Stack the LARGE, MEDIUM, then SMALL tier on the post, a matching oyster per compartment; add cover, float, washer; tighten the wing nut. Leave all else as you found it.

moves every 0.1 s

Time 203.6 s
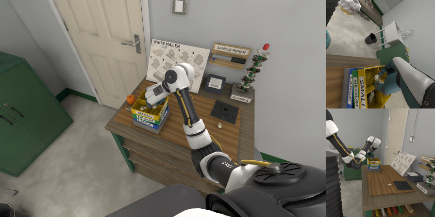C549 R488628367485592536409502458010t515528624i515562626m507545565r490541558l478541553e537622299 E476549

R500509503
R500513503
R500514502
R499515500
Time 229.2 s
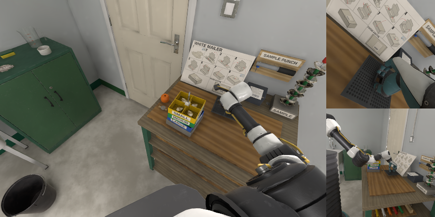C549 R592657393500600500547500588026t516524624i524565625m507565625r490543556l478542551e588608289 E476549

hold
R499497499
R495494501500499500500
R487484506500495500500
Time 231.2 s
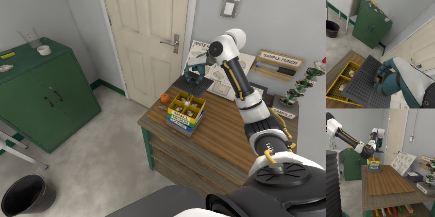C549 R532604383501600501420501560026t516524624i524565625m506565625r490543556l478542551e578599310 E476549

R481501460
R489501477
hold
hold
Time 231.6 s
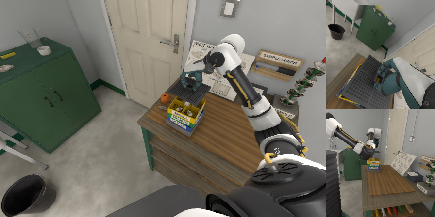C549 R529605375500600501418500558026t516524624i524565625m506565625r490543556l478542551e584598304 E476549

Rt501521494i499490497m499490496
hold
hold
R499509500501497500500
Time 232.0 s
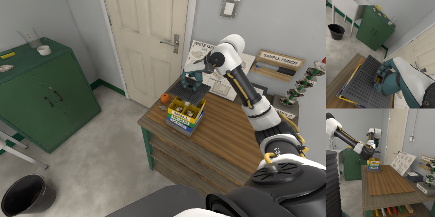C549 R529605375500600500418500558026t516524624i524565625m506565625r490543556l478542551e585598304 E476549

R500521501501495500500
R500531500
R499532499
R499533499
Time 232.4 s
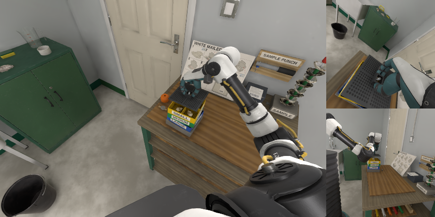C549 R529617375500600501416499554026t515524624i524565625m506565625r490543556l478542551e584602301 E476549

R498532499
R499529499
R499526499
R499516499
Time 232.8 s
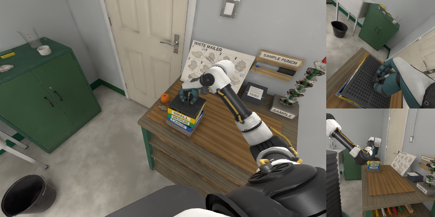C549 R529627376500600501416499554026t516524624i524565625m506565625r490543556l478542551e582607297 E476549

R499506499501500499500
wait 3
Rt500511498i499495499m500495498
Rt499500500i500499500m500499500
Rt500498500i500502500m500502500
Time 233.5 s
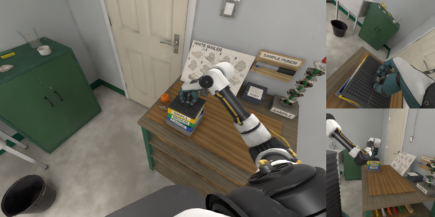C549 R529629376501600502416500554028t515523624i524566625m506566626r490543556l478542551e582609296 E476549

Rt500496500i500504500m500504500
Rt500495500i500508500m500508500r500499502l500499501
Rm500507500r500496503l500500503
Rt500499500i500504500r500499505l500499503
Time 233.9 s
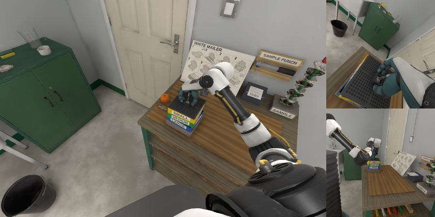C549 R529629376501600502416500554039t515518624i524573625m506573626r490542557l478541552e582609296 E476549

Rt500501500r500499504l501498506
R499498499r500502505
R499497499r500499505l500500503
R499491499r500499504l500500502
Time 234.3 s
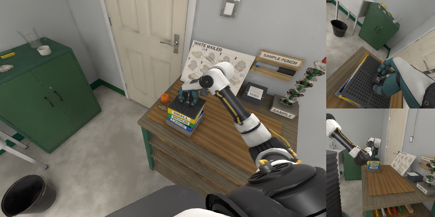C549 R529629376501600502416500554040t515519624i524574625m506574625r490541564l478540558e582609296 E476549

R499481499
R499472499r500500501
R499468499l501500501
R499469499
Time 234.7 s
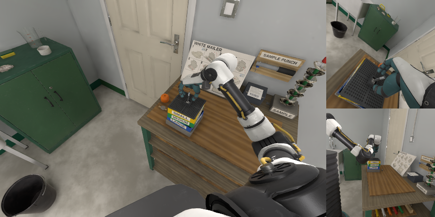C549 R529620375501600502416500554039t515519624i524574625m506574625r490540566l479539559e583605299 E476549

R499469499
R499470499
R499470500
R499477499
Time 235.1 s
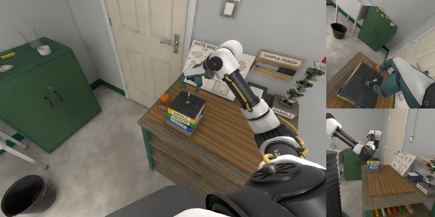C549 R529609376501600502416500554039t515519624i524574625m506574625r490540566l479539560e585600303 E476549

R499487499
R499495499
hold
hold
hold
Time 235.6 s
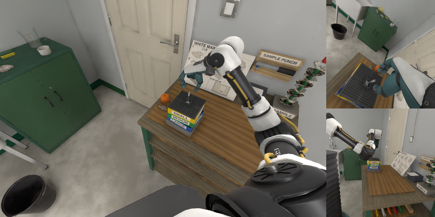C549 R529607375501600502416500554039t515519624i524574625m506574625r490540566l479539560e585599304 E476549

R486499506500504500500t500489500i500512500m500512500
R473500513500508500500t500477500i500524500m500524500
R459503522499514500500t500476500i500524500m500524500
R455506526499518499500
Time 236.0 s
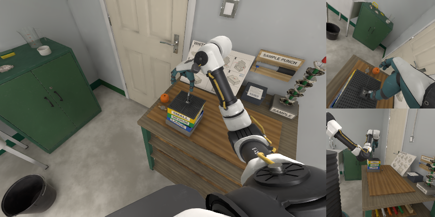C549 R519608381500600501423500564085t515497625i524597626m506597626r490540566l479539560e566607309 E476549

R454511531498523498500
R458516535498527498500
R466523538498529498500
R477529540499530498500
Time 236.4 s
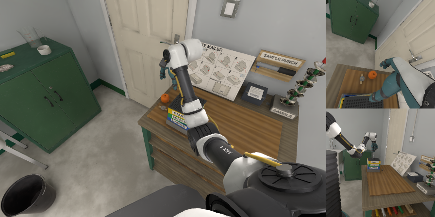C549 R507614393501600497446503584091t515494624i524600626m506600626r490540566l479539560e534611312 E476549

R488536542501530499500
R494544544502530500500
R497552540503525500500
R498558533504519500500
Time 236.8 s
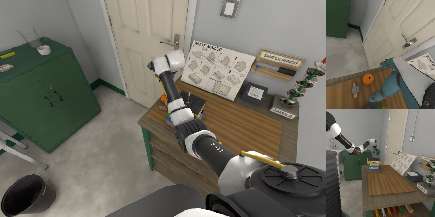C549 R503633411500600497483503598091t515494624i524600626m506600626r490540566l479539560e523607313 E476549

R498556522504511500500
R499548511
R500532503
R501516499
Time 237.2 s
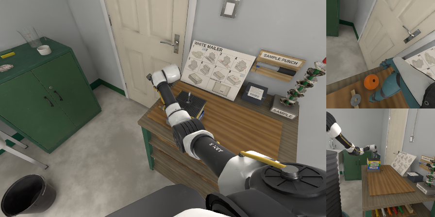C549 R502650415500600499489501599091t515494624i524600626m506600626r490540566l479539560e521607313 E476549

hold
hold
hold
R499506499t500505500i500496500m500496500
R499514499
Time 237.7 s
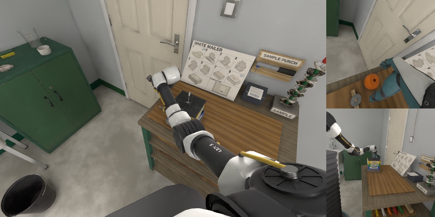C549 R502651416500600500489500599089t515495625i524599626m506600626r490540566l479539560e521607313 E476549

R499522498i500496500m500496500
R500524498t500504500i500496500m500496500
R500522498t500504500i500496500m500496500
R500517499t500504500i500496500m500495500
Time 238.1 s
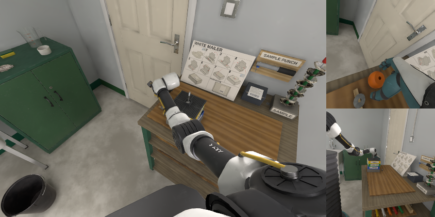C549 R502659415500600499489500599079t515500625i524594626m506595626r490540566l479539560e521607313 E476549

R499508499t500504500i500496500m500495500
Rt500504500i500496500m500495500
Rt500504500i500496500m500495500
R500498498t500504500i500496500m500495500
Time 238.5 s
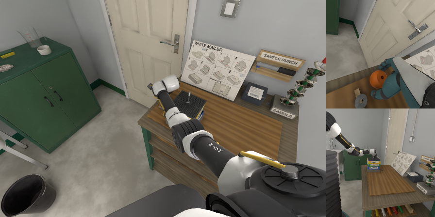C549 R502663416500600500489500599069t515505625i524589626m506589626r490540566l479539560e520607313 E476549

Rt500504500i500496500m500495500
Rt500504500i500496500m500495500
Rt500504500i500496500m500495500
Rt500504500i500496500m500495500
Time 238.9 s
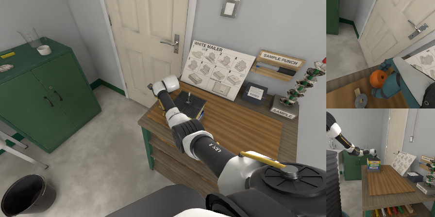C549 R502663415500600500489500599058t515510625i524583626m506582626r490540566l479539560e520607313 E476549

Rt500504500i500495500m500495500
Rt500504500i500495500m500494500
Rt499504500i500495500m500494500
Rt499499500i500495500m500500499
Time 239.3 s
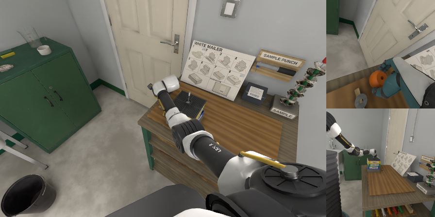C549 R502663415500600500489500599050t515512625i524578626m506577626r490540566l479539560e520607313 E476549

Ri500494500
Rt500503500i500499500m500497499
Rt501511499i499498499m500494499r500500499l500500499
Rt502517498i499496499m500492499r500500497l500500497
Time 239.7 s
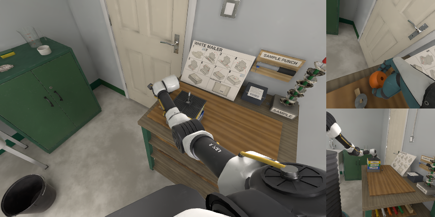C549 R502663415500600500489500599049t515512625i524576626m506576625r490540566l479539559e520607313 E476549

Rt501517498i499494499m500492499
R500491499i499492499m500491498r500500497
R500479499r500500497l501501498
R502462495500499500500l501501498
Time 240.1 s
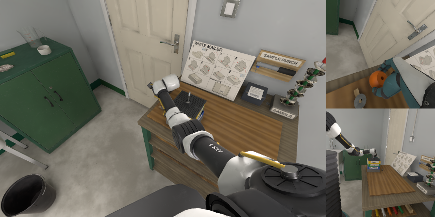C549 R503660415500600500489500599047t515513624i524576625m506576625r490540562l479540556e521607313 E476549

R505448490500497500500r500500497l501501498
R510441483500490500500r500500497l500500498
R515440478499481500500
R517443475499472499500r500501497l500500498
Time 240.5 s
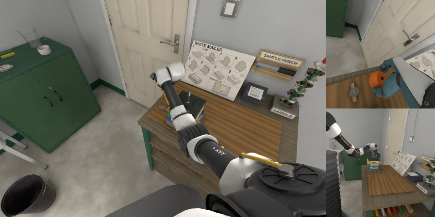C549 R506640411500600500478500598047t515513624i524575625m506576625r490540559l479540554e527611311 E476549

R518447474499468499500
R518451473499466500500
R519452471499466500500r499501499l500501499
R521452467499468500500
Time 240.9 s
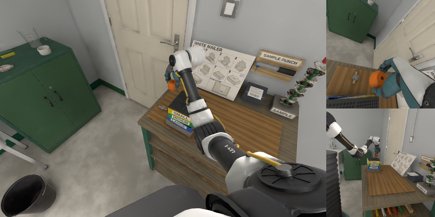C549 R512624402501600500444501583047t515513624i524575625m506576625r490541557l479540552e541609313 E476549

R523453462500470501500
R526458458500478501500r500502499l500501499
R529467456500488501500
R527477457
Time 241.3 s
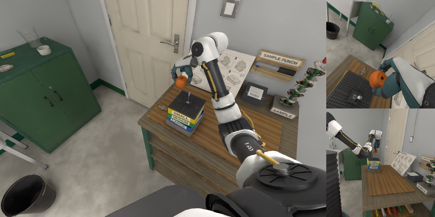C549 R522607387501600501419500559047t515513624i524575625m506576625r490543556l478542551e563605312 E476549

R523487461499499501500
R515494471
R507498485
hold
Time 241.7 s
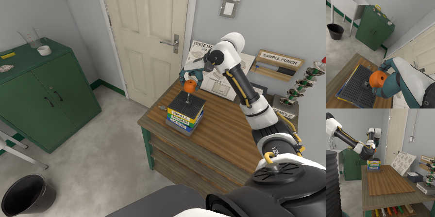C549 R529604376500600501419500558047t515513624i524575625m506576625r490543556l478542551e583598305 E476549

R498499500
hold
hold
hold
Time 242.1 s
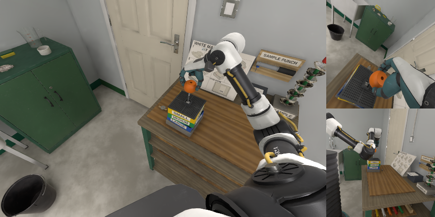C549 R529604376500600500419500558047t515513624i524575625m506576625r490543556l478542551e584598305 E476549

hold
R499505498501500499500
R499512498502500498500
R499518498
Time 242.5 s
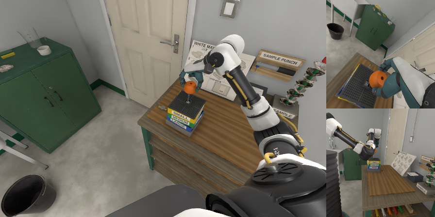C549 R529606375501600501419500558047t515513624i524575625m506576625r490543556l478542551e584599304 E476549

R499518499
R499519499
R499519499t499516498i500493499
R499518499
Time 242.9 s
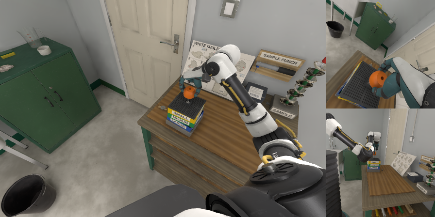C549 R529614375501600502419500558047t515513624i524575625m506576625r490543556l478542551e584603301 E476549

R499518499
R499517499
R499515499
R499509499
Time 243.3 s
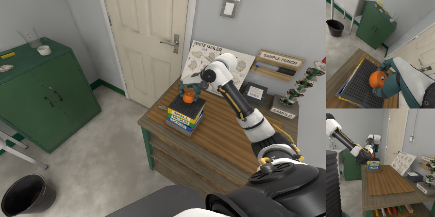C549 R529621375501600502419500558047t514513624i524575625m506576625r490543556l478542551e583606298 E476549

hold
hold
Rt501515498m500491497
hold
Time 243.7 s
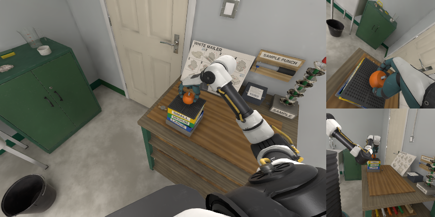C549 R529622375501600502419500558047t514513624i524575625m506575625r490543556l478542551e583606298 E476549

Rt501508500i499497500m500495499
Rt500501500i500501500m500500501
Rt500498500i500502500m500502500
Rt500496500i500504500m500504500
Rt500492500i500510500m500510500r500499502l500499501
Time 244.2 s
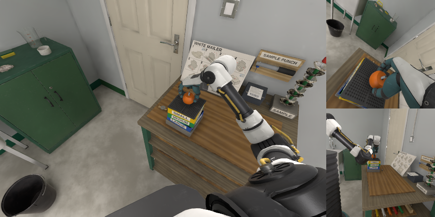C549 R529622375501600502419500558051t515511625i524577626m506577625r490543556l478542551e583606298 E476549

Rt500494500m500509500r500496504l501498505
Rt500499500r500499505l500498503
Ri499501500m500501500r500499503l501498505
Rr500501505l500499504
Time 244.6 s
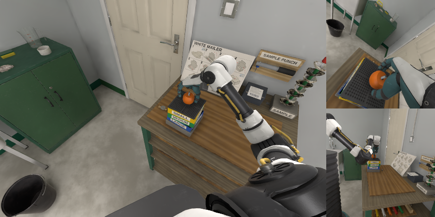C549 R529622375501600502419500558065t515506625i524586626m506586625r490541560l478540554e583606298 E476549

Rl501499504
R499498499
R499497499r500500502l501500502
R499489499l500500501
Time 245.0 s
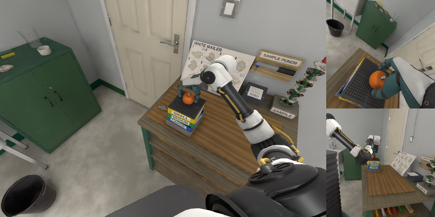C549 R529622375501600502419500558063t515507625i523586626m506586626r490541565l479539559e583606298 E476549

R499475499r500499501
R499465500r500499501
R499462500
R498470499
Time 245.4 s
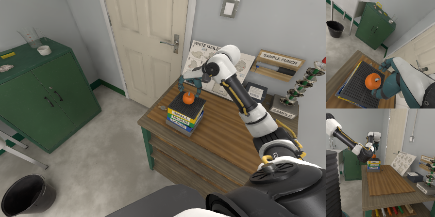C549 R529612376501600502419500558063t515507625i523586626m506586626r490540566l478539560e584602302 E476549

R499483499
hold
hold
hold
hold
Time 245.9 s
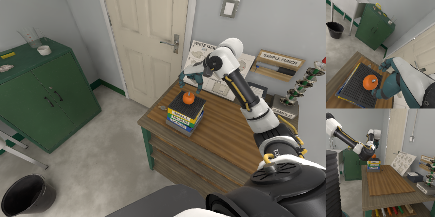C549 R529608375501600502419500558063t515507625i523586626m506586626r490540566l478539560e584600303 E476549

Ri500501500
Rt500495500i498506500m500488496
Rt500488500i495513500m499470481
Rt501483499i494516499m500463463
Rt501485498i494514498m501472460
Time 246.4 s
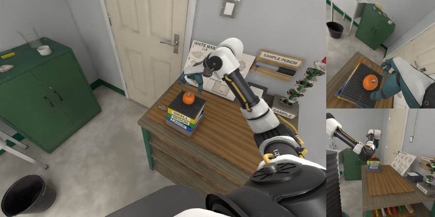C549 R529608375501600502419500558066t515496625i519599626m505556607r490540566l478539560e584600303 E476549

Ri496507498m501487471
Rm501496487
Rm500498493
Rm500500495
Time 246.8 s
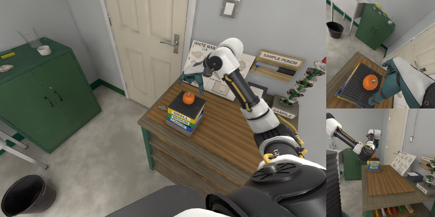C549 R529608375501600502419500558071t515488623i515604624m506543578r490540566l478539560e584600303 E476549

Rt500502501i500499501m500500497
R491500500t500515501i500488501
R478504501501500500500t500517499
R462509503501499501500i500487495
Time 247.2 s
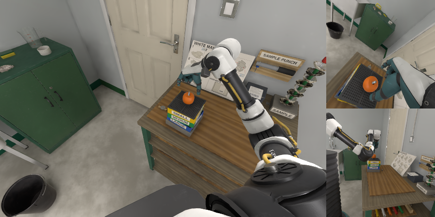C549 R526609376501600502419500558053t515500624i515594626m506544575r490540566l478539560e579604304 E476549

R449514506502500502500t500509493i500488488
R443517510503506503500t500511487i500487483
R444519512503517503500t500510485i501490487
R454519515502526502500t501509489i501497493
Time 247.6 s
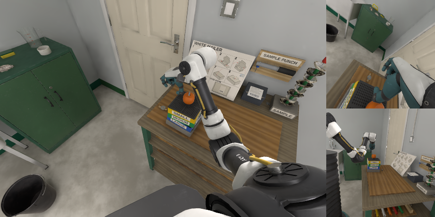C549 R507615379498600505424495565031t516514612i516577609m506544575r490540566l478539560e548617304 E476549

R464520517502531501500t500504495i500497499
R478520522502533500500t500503498i500499500
R490522525501534500500t500501500i501496500m500500499
R499523525500534500500t500503499i501495498m500500497r500500498l500501498
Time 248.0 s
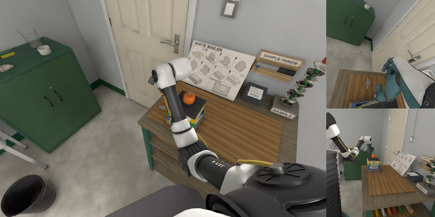C549 R497623388499600506457494590025t516519607i516575608m506544574r490540566l479539560e524620299 E476549

R503525523500534500500t501500500i500500499m500500499r499500500l501500500
R504527519499534500500i499502500m500500501r500500501
R505530515499534500500t500499500r500500501l500500501
R505533511498534500500i500501501
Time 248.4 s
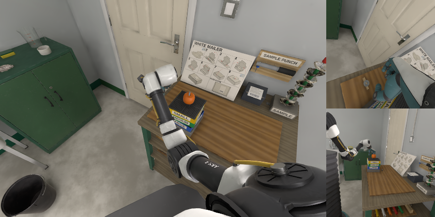C549 R498634395500600504499496600025t517519606i516575607m506543574r490540566l479539560e516618298 E476549

R505536508498534500500
R505540505497534501500
R506546502497533501500
R506546499498527501500
